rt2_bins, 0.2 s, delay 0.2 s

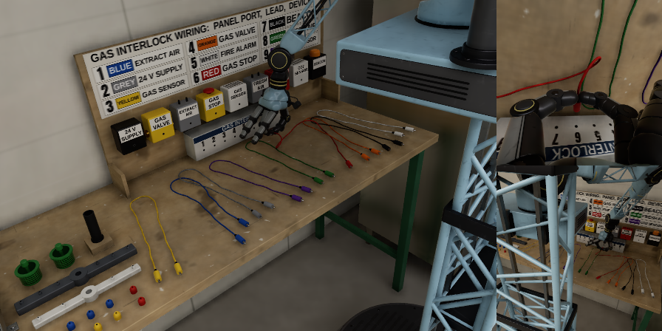R 702 -125 44, 6 17 -98, -1 99 17, 0, tips 0 -14 158, 30 126 156, 0 8 161, -30 124 158. Base. Camera -261 834 757, 65 -55 -53, -69 -72 -9

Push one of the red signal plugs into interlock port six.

0 130 128 126 128 128 128 255 128 128 128 128 128 128 128 128 128 128 128 128 128 128 128
